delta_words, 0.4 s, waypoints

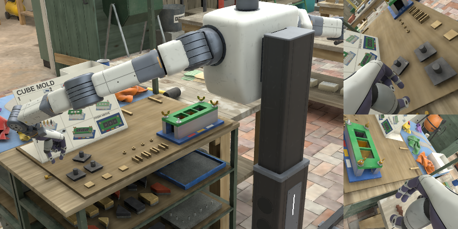R 274 658 1899, 0 100 0, -99 0 10, 35, tips 15 22 125, 24 71 125, 6 72 125, -10 40 66, -22 39 60. L -457 798 1415, -1 100 -1, -69 -1 -73, 9, tips 15 -30 124, 15 -64 125, 7 -43 74, -10 -40 66, -22 -39 59. Base. Camera 861, -2 41 91, 100 4 0

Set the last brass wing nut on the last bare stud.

R near 1 open 1t500500500i500500500r500500500l500500500 L left 7 down 4 near 8 tipaway 1 ccw 33 open 1t500501500i500500500m500500500r500500499l500500499 B500501500
